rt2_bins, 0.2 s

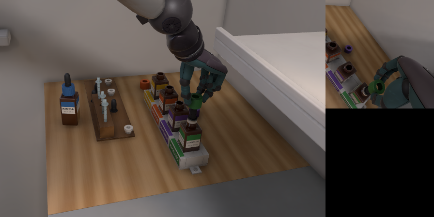R 490 -424 168, -1 1 -100, 97 -26 -1, 26, tips 15 25 124, 24 65 126, 6 67 125, -10 41 58, -22 41 53. Base. Camera -84 -709 534, 71 46 -53, 57 -82 7

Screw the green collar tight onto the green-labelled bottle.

0 128 128 126 128 128 128 226 128 128 128 128 128 128 128 128 128 128 128 128 128 128 128 128 128 128
